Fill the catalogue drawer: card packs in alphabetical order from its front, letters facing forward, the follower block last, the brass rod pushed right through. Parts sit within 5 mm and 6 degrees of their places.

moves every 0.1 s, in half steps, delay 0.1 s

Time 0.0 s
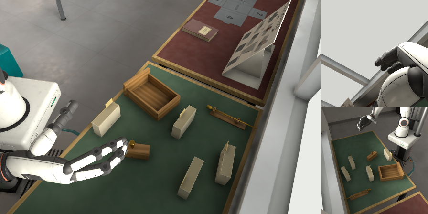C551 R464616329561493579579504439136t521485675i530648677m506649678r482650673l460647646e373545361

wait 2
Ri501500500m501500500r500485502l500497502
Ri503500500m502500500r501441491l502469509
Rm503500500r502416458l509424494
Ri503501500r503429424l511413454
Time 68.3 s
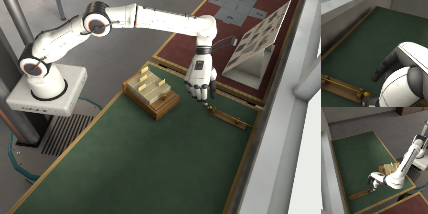C551 R561686411537591480451500413023t521535677i522598678m508561605r486557594l470555585e446622451

R502534497
R500532497
R498526499
R497514500
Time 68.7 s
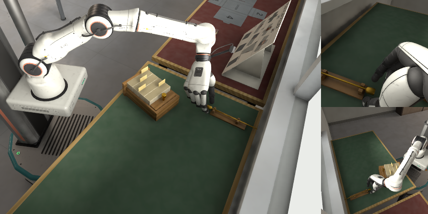C551 R561694410537591480451500413023t521535677i522598678m508561605r486557594l470555585e447624450

hold
hold
hold
R497492500t500503500i500498500
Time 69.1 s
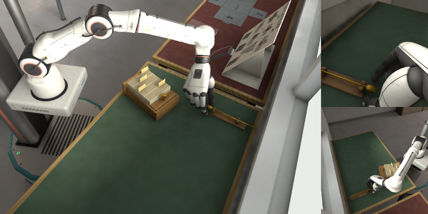C551 R561696410537591480451500413023t521535677i522598678m508561605r486557594l470555585e447624450

R496488502t500505500i500496500
R496488502
Rt500504500i500496500
Rt500504500i500496500
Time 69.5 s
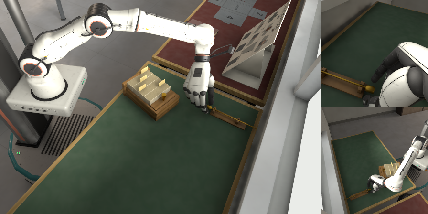C551 R561694410537591480452500413018t522539677i522596678m508561605r486557594l470555585e446624451

Rt500504500i500496500
Rt500504500i500495500
Rt500504500i500495500
Rt500504500i500495500
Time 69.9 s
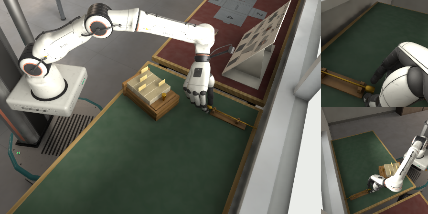C551 R561694410537591480451500413011t522544677i522591678m508561605r486557594l470555585e446624451

Rt500504500i500495500
Rt499504500i500495500
Rt499504500i500495500
Rt499499500i500494500
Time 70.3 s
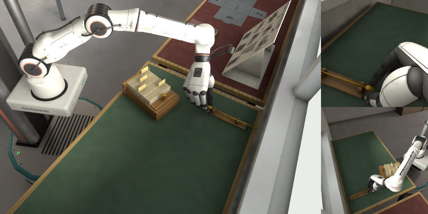C551 R561694410537591480451500413004t522548677i523585678m508562605r486557594l470555585e446624451

Rt500504499i500495499r500500499
Rt501511496i502489496m500500496r500501496l500501497
R500498500t502519494i503484494r500500496l501500496
R500484500t502520493i503484493m501500495r500500496l501501496
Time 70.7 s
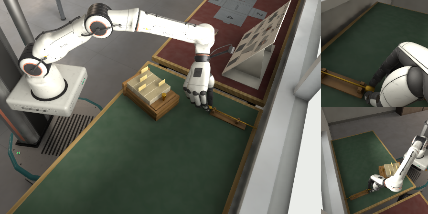C551 R561694410537591480451500413002t521549677i522582678m508562605r486557593l470556584e446624451

R498464499t502519494i503482493m501500495r500500496l501501496
R497444498r500500496
R494432501m500500496r500501496l501501497
R480430510500502500500m500500496r500501496l500501497
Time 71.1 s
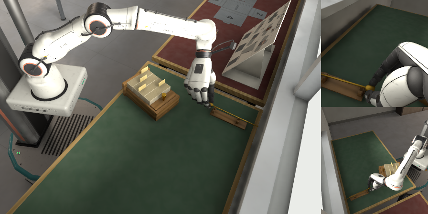C551 R561687410537591480452500413000t522551676i523582678m509562598r486557587l470557579e446623450

R461434521
R438452535498504499500m500500496r500501496l500501497
R416472547498506499500m500500496r500501496l500501497
R410484552500506500500
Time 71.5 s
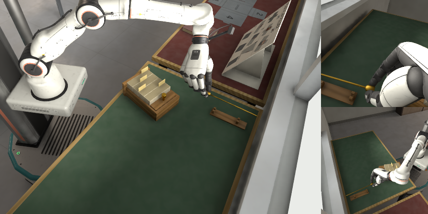C551 R553674415537590479450500413000t522551676i523583678m510562594r486558583l469558575e438613452

R406484551500506500500m500501497r499502498l500501498
R407484552500508500500
R408484551
R408484551500506503500
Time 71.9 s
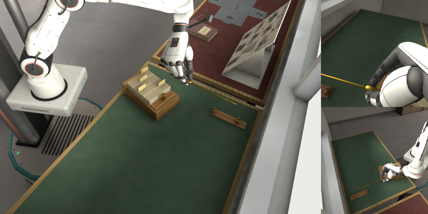C551 R533670427538590477446501416001t522551676i523583678m510563590r486560580l469560572e421599455

R406482551500508503500
R410484552499508502500
R410484552499506502500
R407484552500506503500
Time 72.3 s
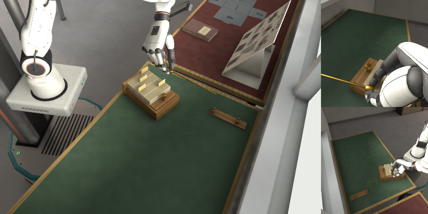C551 R514667438537589475443500418001t522551676i523583678m510563590r486560580l469560572e407592457

R407482552502508501500
R407484552
R407484552500506503500
R408484551499508502500
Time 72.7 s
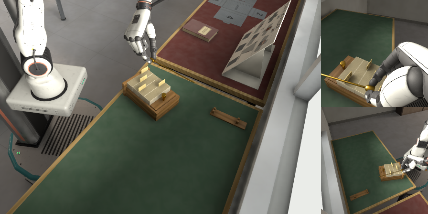C551 R493663450537589473440501420001t522551676i523583678m510563590r486560580l469560572e393587456

R410484552499508502500
R407484552500506503500
R410484549502506501500
R411484550502508501500
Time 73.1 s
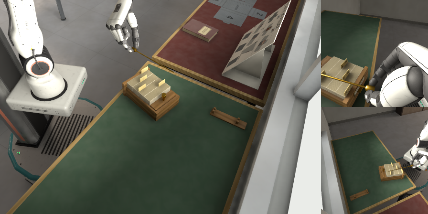C551 R473659462536589471437500423001t521551676i523583678m510563590r486560580l469560572e383585454

R410484552499508502500
R407486552499506502500
R411492550500506503500
R418508548500506503500
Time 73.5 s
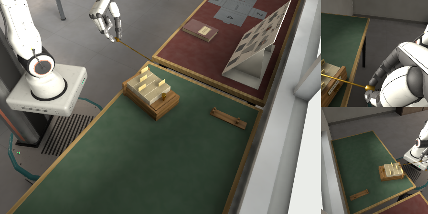C551 R454656473536588469433500425001t521551676i523583678m510563590r486560580l469560572e376584450

R427524543502506501500
R447536530502506501500
R463544519
R479548511500502503500
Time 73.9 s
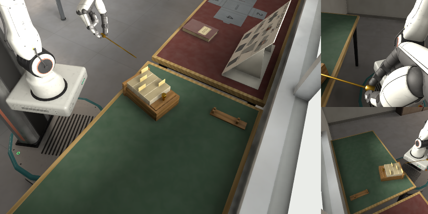C551 R438660482535588467431501428001t522551676i523583678m510563590r486560580l469560572e375584450

R487552507
R492554504
R496552499
R498552499
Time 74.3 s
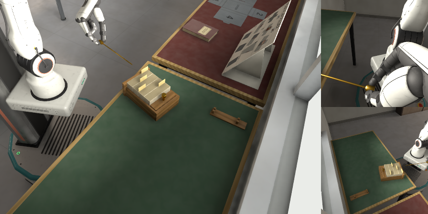C551 R435672485534588466430500429001t521551676i523583678m510563590r486560580l469560572e377584453

R498554499
R498554499t503518495m500501499r500501499
R500552497
R501552496
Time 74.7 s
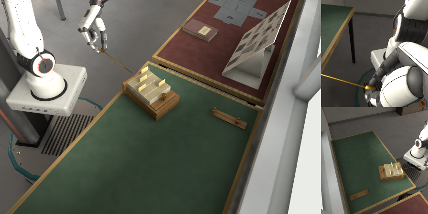C551 R434684485534588466430499429001t522551676i523583678m510564589r486560580l469560572e380585457

R504548495
R510532490
R515516484
R510504487
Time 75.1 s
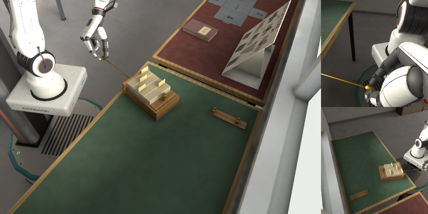C551 R436694484534588466430499429002t522551677i523583678m510564589r486561579l469560572e383586461

R502500494
hold
hold
hold
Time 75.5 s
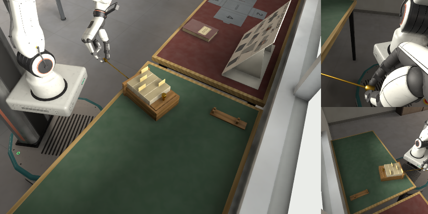C551 R437695482533588467430500429002t522551677i523583678m510564589r486561579l469560572e383586461

hold
R501498498
hold
R501498498
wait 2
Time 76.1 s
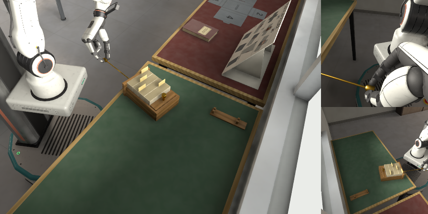C551 R437695482533588467430500429002t522551677i523583678m510564589r486561579l469560572e383586461

hold
R503498500500502500500
R508498499498504499500
R508500496t504518494
R508500493
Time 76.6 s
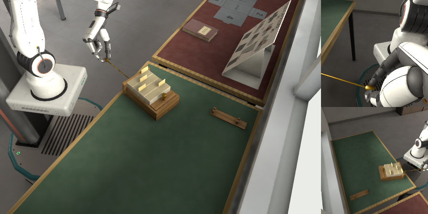C551 R438695482533588466429500430002t522551677i523583678m510564589r486561579l469560572e384586461

R507498490
R507498490
R498498499
hold
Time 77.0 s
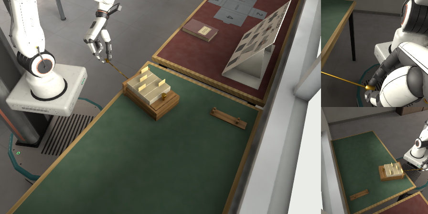C551 R439695481533588466429500430001t522551676i523583678m510564589r486561579l469560572e384586461

hold
hold
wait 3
R495500504503500500500
R488500509
